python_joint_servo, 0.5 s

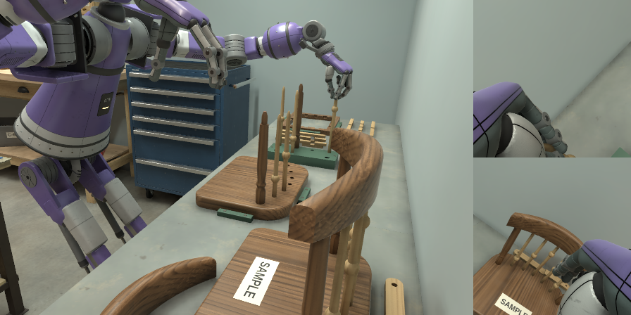R joints 116 75 -57 111 -101 90 -146, 487 -337 368, 0 0 -100, 100 -1 0, 96, tips 15 -12 123, 21 106 124, 4 106 125, -13 107 122. L joints 102 49 -52 59 75 -71 -13, 662 384 235, 0 0 -100, -96 28 0, 0, tips 16 -38 124, 24 -50 125, 6 -56 126, -9 -41 63. Torso joints 417. Base. Camera 761 -858 448, -31 88 -35, 94 34 2
right.servo_j([2.028, 1.302, -0.991, 1.944, -1.759, 1.571, -2.541])
right.gripper.move(0.096)
right.move_thumb(0.015, -0.012, 0.123)
right.move_index(0.021, 0.106, 0.124)
right.move_middle(0.004, 0.106, 0.125)
right.move_ring(-0.013, 0.107, 0.122)
left.servo_j([1.777, 0.860, -0.901, 1.030, 1.313, -1.233, -0.235])
left.gripper.move(0.000)
left.move_thumb(0.016, -0.038, 0.124)
left.move_index(0.024, -0.050, 0.125)
left.move_middle(0.006, -0.056, 0.126)
left.move_ring(-0.009, -0.041, 0.063)
torso.move(0.417)
base.move(0.000, 0.000, 0.000)

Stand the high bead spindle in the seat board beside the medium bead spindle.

left.servo_j([1.849, 0.844, -0.892, 1.035, 1.295, -1.311, -0.206])
left.move_thumb(0.016, -0.043, 0.123)
left.move_index(0.023, -0.049, 0.125)
left.move_middle(0.006, -0.052, 0.123)
left.move_ring(-0.010, -0.041, 0.060)
